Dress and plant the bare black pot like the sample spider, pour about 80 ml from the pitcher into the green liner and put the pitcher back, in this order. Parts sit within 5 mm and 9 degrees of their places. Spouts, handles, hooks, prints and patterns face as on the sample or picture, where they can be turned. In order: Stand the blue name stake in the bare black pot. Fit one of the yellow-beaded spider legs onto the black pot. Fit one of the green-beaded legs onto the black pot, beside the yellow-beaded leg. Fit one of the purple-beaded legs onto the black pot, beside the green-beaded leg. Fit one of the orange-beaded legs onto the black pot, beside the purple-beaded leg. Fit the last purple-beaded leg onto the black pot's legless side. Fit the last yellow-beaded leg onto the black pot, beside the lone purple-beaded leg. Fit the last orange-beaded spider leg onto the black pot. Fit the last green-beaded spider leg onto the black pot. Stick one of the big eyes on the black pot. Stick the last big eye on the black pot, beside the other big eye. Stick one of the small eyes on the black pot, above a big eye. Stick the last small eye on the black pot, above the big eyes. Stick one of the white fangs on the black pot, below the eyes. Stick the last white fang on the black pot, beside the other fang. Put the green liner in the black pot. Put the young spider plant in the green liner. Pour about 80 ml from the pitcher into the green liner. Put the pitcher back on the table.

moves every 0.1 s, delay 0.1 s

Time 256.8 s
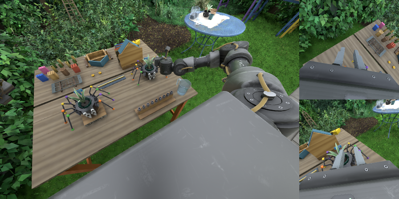C558 R519617418492534594600500509030e594570352 L342591305431570521528499596028e374503249

B483501430
B485501436
L498501499 B487501447
B490500460
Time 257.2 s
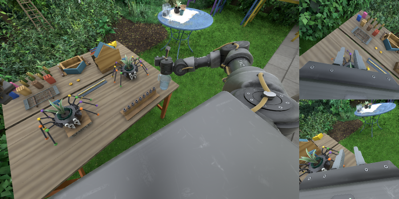C558 R519617418492534594600501509030e590570355 L342590305431569520528500596028e371503247

R498500501 L499501500 B494500479
R497500501 L498501499
R496500500 L497501498
hold
